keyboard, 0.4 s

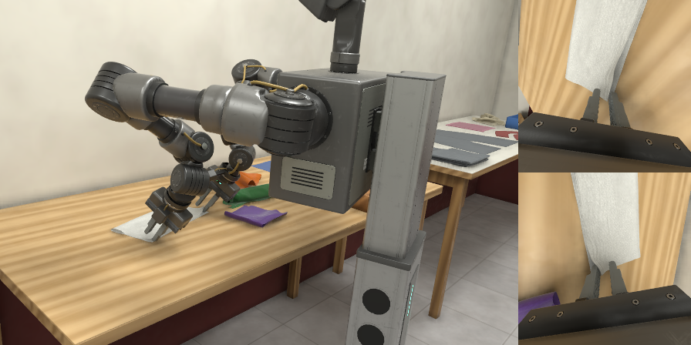R -139 522 1380, -55 83 13, -77 -56 32, 18. L -243 522 1153, -48 82 29, 76 56 -32, 18. Base. Camera 1346, 2 28 96, 100 -7 0

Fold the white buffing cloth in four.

R> d5 r13 s1 L> d3 r12 s3
